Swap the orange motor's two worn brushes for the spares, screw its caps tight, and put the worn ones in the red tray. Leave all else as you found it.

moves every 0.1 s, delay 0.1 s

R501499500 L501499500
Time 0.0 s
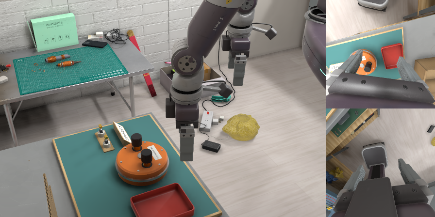C534 R553651512500600500501500600094e572527515 L514656435501600500499500400094e555542432

B503498505
B511493517
B521486533
B531480548
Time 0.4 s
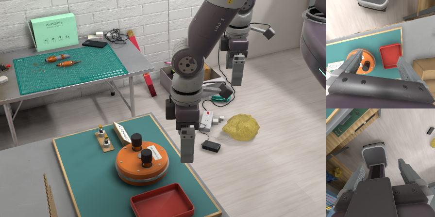C534 R548651510499600500496500600094e566527514 L513656432500600500504500400094e553542431

B539475560
B545472568
B546471571
B545472570
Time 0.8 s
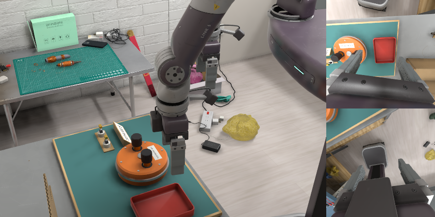C534 R524651504500600500477500597094e541527511 L504656421501600500523500403094e544542427

B540475562
B534479552
B525485538
B515491523
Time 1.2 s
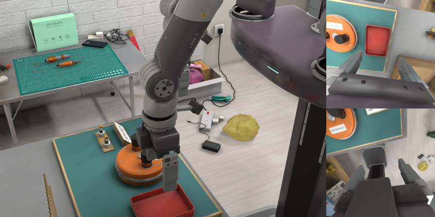C534 R506651496500600500462500593094e522527505 L499656410501600500538500407094e538541423

hold
hold
hold
hold
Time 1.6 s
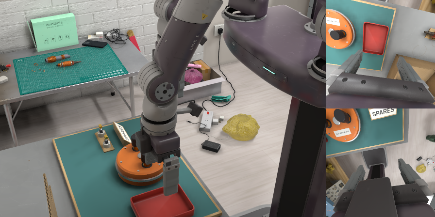C534 R506651494499600500461500592094e521526505 L500656409500600500539500408094e538541422

hold
R491502506500500500491 L496500509500519500494
R484503513500500500473 L495500518500539500487
R476505520 L495500523500550500500
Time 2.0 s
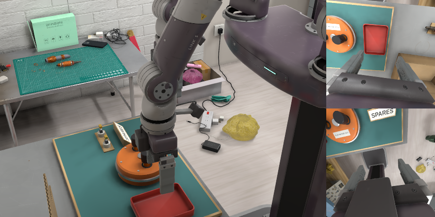C534 R501652497500600500461500592067e518528506 L498656412501600500513500401081e537542424

R470507524500500500481 L495500523500552500493
R465508527 L494500523500553501500
R463508527500499500485 L494500523500553501494
R465507526 L495500523500553500500
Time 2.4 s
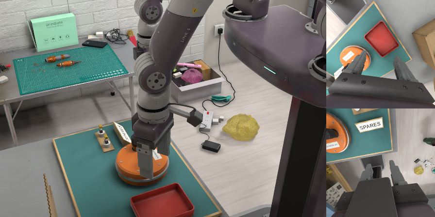C534 R487655507501600499460501592033e509532514 L495657422500600500440500420068e535542430

R468506524501500500493 L495500523500553500493
R476505518 L495501523500552500500
R484503512 L494501523500553500494
R493501506 L495500523500553500500
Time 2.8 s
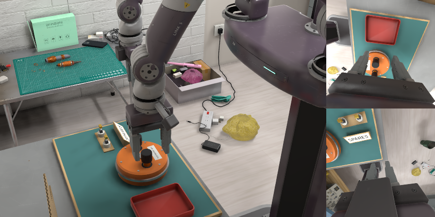C534 R476658516501600500461501592026e503536520 L492657433501600500400501494055e534543436

L495500522500553500494
L495503521500553501500
L495505519500553501496
L496509516500553500500
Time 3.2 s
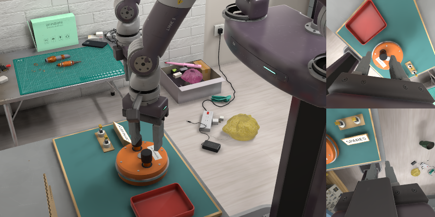C534 R476658516501600500460500592026e502537520 L490659441500600499419500559045e532545442

L497513514500552500500
L498516509500545500500
L500515505501537500500
L501510502501522500500
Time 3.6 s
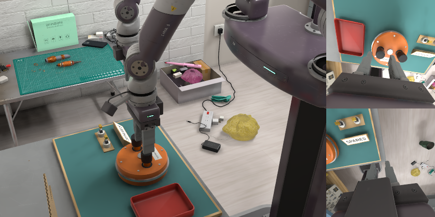C534 R476658516501600500460500592026e502537520 L489665445500600500472500596045e529550445

hold
L501499499500501501500
hold
R501499500
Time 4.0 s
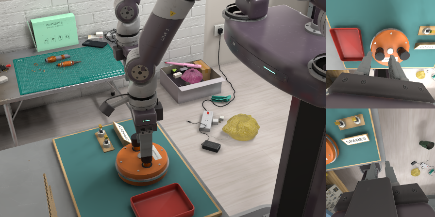C534 R476658516501600500460500592026e502537520 L489666445500600500479500598045e529550444

L502500500
hold
R502498499
hold
hold
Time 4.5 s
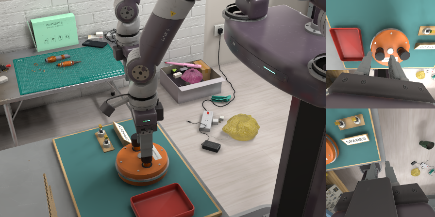C534 R476658516501600500461500592026e503536520 L489666445500600500479500598045e529550445

hold
L502507500500500500497
L502515500
L502518500
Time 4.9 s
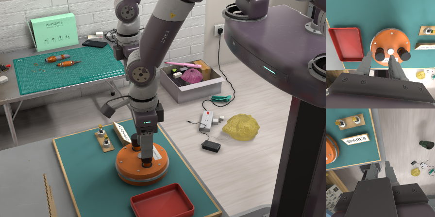C534 R476658516501600500461500592026e503536520 L489669445500600500479500598045e528553445

L501515499
L501508499
hold
L501499500
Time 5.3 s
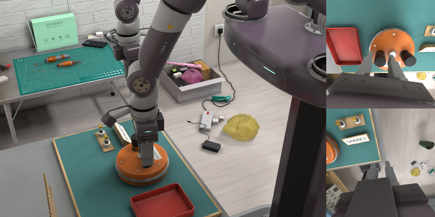C534 R476658516501600500460500592026e503536520 L489674445500600500479500598042e527556444

L501499500500500500460
L501499500500500500460
L501499501500500500490
L501499501500500500490
L501499501500500500490
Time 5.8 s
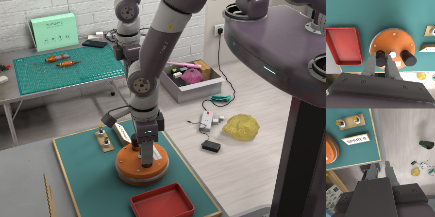C534 R476658515501600500460500592026e503536520 L489674445500600500479500598027e527556444

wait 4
L501499501500476500500
L501499501500453500500
L501499501500443500500
L500499501500442500500
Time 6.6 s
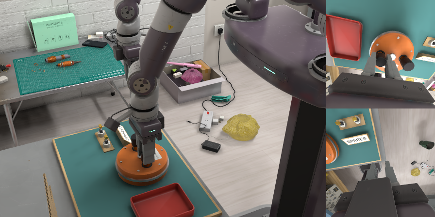C534 R476658515501600500460500592026e503536520 L490674445500600500441500581027e527556444

L500499501500442500500
L500499502501442500500
L500498502501442500500
L500498502500442500500
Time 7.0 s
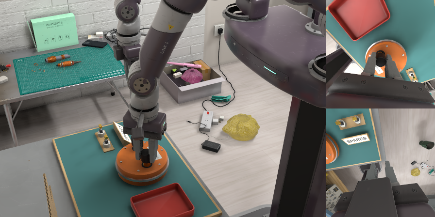C534 R476658515501600500460500592026e503536520 L490674445500600500401500510027e527556444

L499498502501442501500
L499498502501442501500
L499498502501442501500
L498498502501442501500
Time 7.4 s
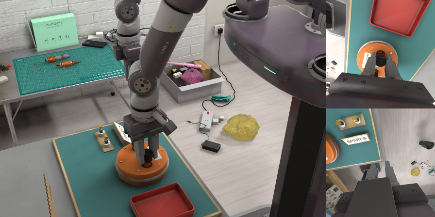C534 R476658515501600500460500592026e503536520 L490674445501600499426500433027e527556445

L498498502501442501500
L498498501501443501500
L498498501501443501500
L498498501500442501500
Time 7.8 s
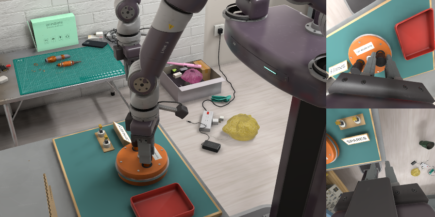C534 R476658516501600500461500592026e503536520 L490674445501600500499500400027e527556445

L498498501500442501500
L498498500500442502500
L498498500500442502500
L498498500500442501500
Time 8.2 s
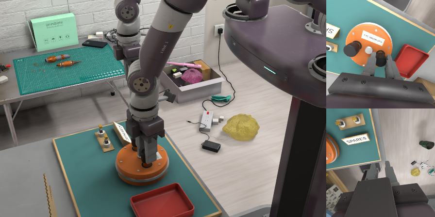C534 R476658516501600500461500592026e503536520 L490674445501600500574499433027e527556445

L498498499500442501500
L498498499500443502500
L499498499500443501500
L499498499500442501500
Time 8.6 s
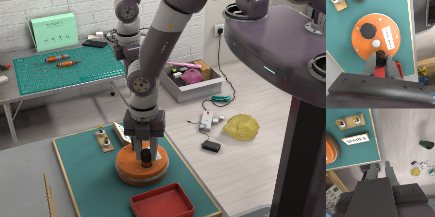C534 R476658516501600500461500592026e503536520 L490673446501600500600499510027e527557444

L499498499500442501500
L500498499499442501500
L500497499499442501500
L500497500500446501500
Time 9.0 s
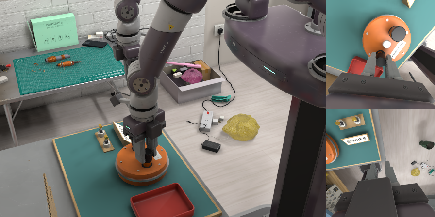C534 R476658516501600500461500592026e503536520 L490673445501600500559499581027e527556444

L500498500500466501500
hold
hold
hold
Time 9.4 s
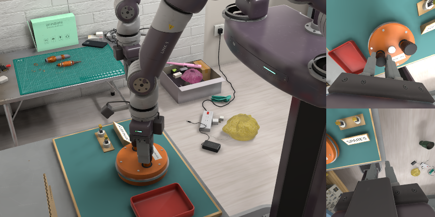C534 R476658516501600500460500592026e503536520 L489673445500600501522499598027e527556444

L501498500499500500510
L501498500499500500509
hold
hold
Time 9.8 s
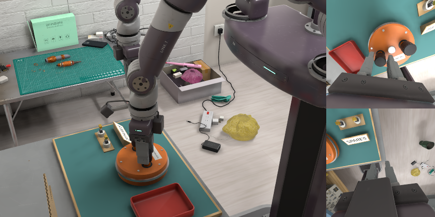C534 R476658516501600500461500592026e503536520 L489673445500600500522500598036e527556445

L501499499500514501506
L501499499500537500500
L501499500500554500500
L501500500500560500500
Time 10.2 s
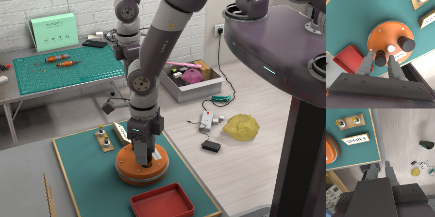C534 R476658516501600500461500592026e503536520 L489673445500600500554500584042e527556445

L502500500500561500500
L502499500500562500500
L501499500500561500500
L501499499500561500500
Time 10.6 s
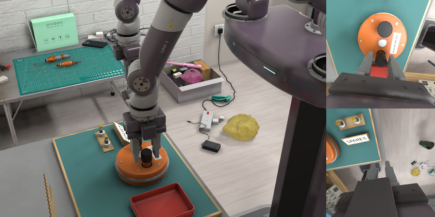C534 R476658516501600500460500592026e503536520 L489673445500600500599500510042e527556445

Re500501500 L501499499500562500500e496499500
L501499500500561500500
L502500500499561500500
L501500500499562500500
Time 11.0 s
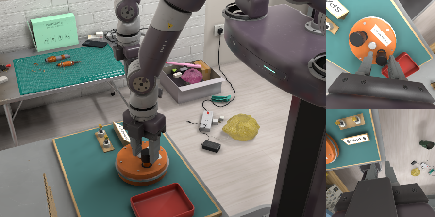C534 R476658516501600500460500592026e503536520 L489673445500600500571500429042e527556445

L501499500500562500500
L501499499500561500500
L501499499500562500500
L501499500500562500500
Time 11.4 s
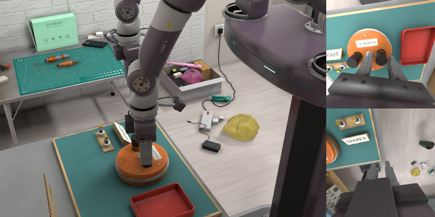C534 R476658516501600500460500592026e503536520 L489673445500600500488500401042e527556444

L501500500499561500500
L501500500499561500500
L501499500500562500500
L501499499500562500500
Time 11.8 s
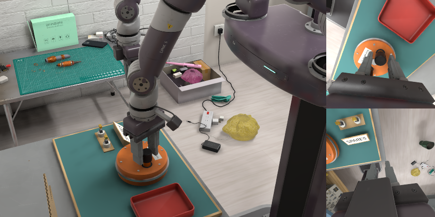C534 R476658516501600500461500592026e503536520 L489674445500600500415500448042e527556445

L501499499500561500500
L502499500500561500500
L502500500500561500500
L501500500500562501500
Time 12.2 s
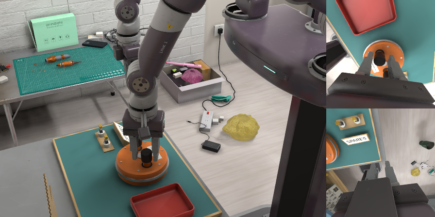C534 R476658516501600500460500592026e503536520 L489673445501600500406500534042e527556445

L501499500500562501500
L501499499499561500500
L501499499499548500460
L501500500500524500460
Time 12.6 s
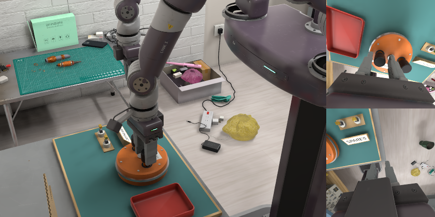C534 R476658516501600500461500592026e503536520 L489674445500600500466500594042e527556445

L502499500500507500460
hold
hold
L501500500501499500471
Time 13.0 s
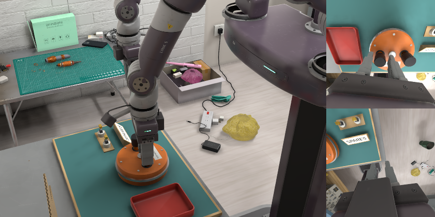C534 R476658516501600500460500592026e503536520 L489674445500600500478500598027e527556445

hold
hold
L501499501500487500500
L501499501500463501500
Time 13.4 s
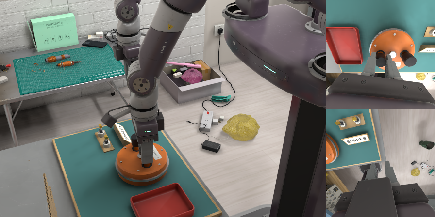C534 R476658516501600500460500592026e503536520 L489674445500600500476500597027e527556445

L501499501501445501500
L501499501501438500500
L500499501500437500500
L500499501500437501500
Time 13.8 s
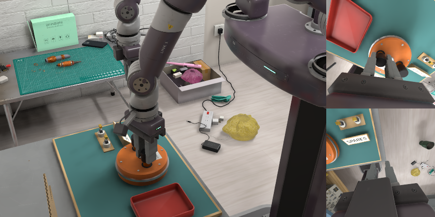C534 R476658515501600500460500592026e503536520 L490673445501600499410501543027e527556445

L500499502501438501500
L500499502501438501500
L499499502500437501500
L499499502500437501500
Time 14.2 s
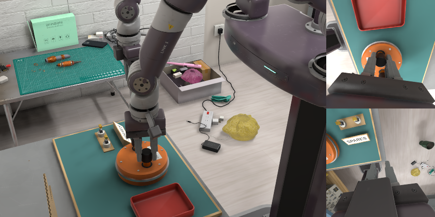C534 R476658515501600500460500592026e503536520 L490673445501600500406501466027e527556445

L499498502500438501500
L498498501500438501500
L498498501500437501500
L498498501500437501500
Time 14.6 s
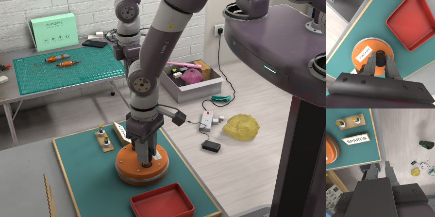C534 R476658516501600500461500592026e503536520 L490673445501600500467500405027e527556444

L498498501500437501500
L498498500500437501500
L498498500500437501500
L498498500500437501500
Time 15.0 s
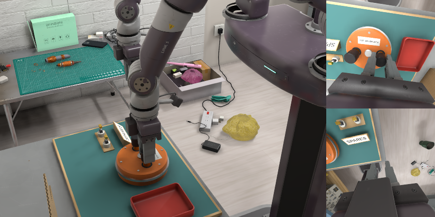C534 R476658516501600500461500592026e503536520 L490673445501600500554500416027e527556444

L498498499500437501500
L498498499500438501500
L499497499500438501500
L499497499500438501500
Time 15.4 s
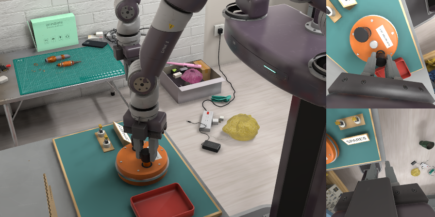C534 R476658516501600500461500592026e503536520 L490673446501600500599499490027e527556444

L499497499500437500500
L500497499500438500500
L500497499500438501500
L500497499500438500500
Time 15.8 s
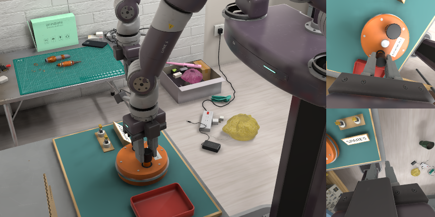C534 R476658516501600500461500592026e503536520 L490673445500600500570500572027e527556444

L500497499500451500500
L501497500500475501500
hold
hold
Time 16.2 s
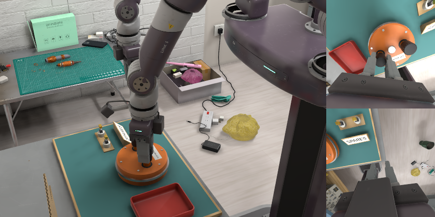C534 R476658516501600500460500592026e503536520 L489673445500600500521500598027e527556445

L501497500
L501499500500500500500
hold
hold
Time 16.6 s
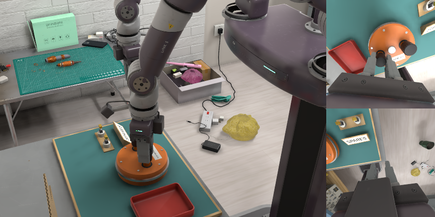C534 R476658516501600500460500592026e503536520 L489673445500600500521500598027e527556445

hold
L502499500500500500510
L502499500500500500509
hold
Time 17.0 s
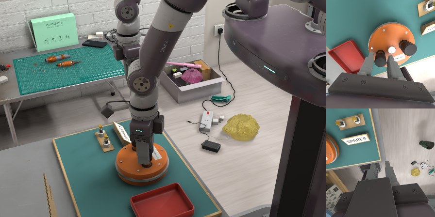C534 R476658516501600500461500592026e503536520 L490673445500600500521500598036e527556445

hold
L501499500500509500506
L500498499500530500500
L500498499500549500500
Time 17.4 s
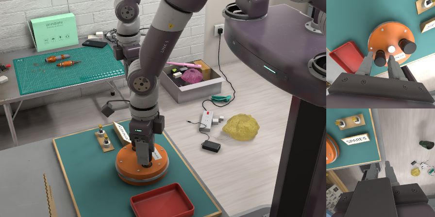C534 R476658516501600500461500592026e503536520 L489673445500600500538500592042e527556445

L501498500500557500500
L502499500500557500500
L502499500500557500500
L501499499500558500500
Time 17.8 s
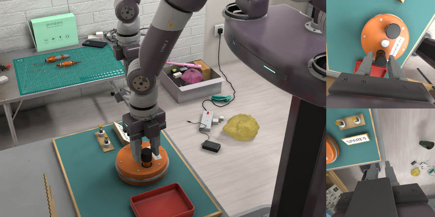C534 R476658516501600500461500592026e503536520 L490673445500600500594500534042e527556445

L501499500500558500500
L501499500500557500500
L501499500500557500500
L501499499500557500500
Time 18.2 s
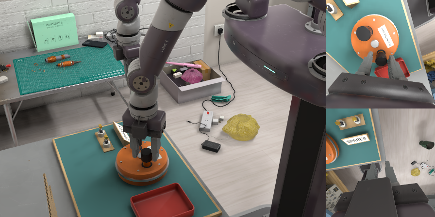C534 R476658516501600500461500592026e503536520 L489673445500600500588500452042e527556445

L501500499500557500500
L501500500500558500500
L501499500500557500500
L501499500500557500500
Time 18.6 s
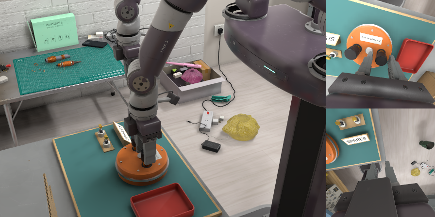C534 R476658516501600500460500592026e503536520 L489673445500600500524500403042e527556445

L501499499500558500500
L502499500500557500500
L502499500500557500500
L501500500499557501500
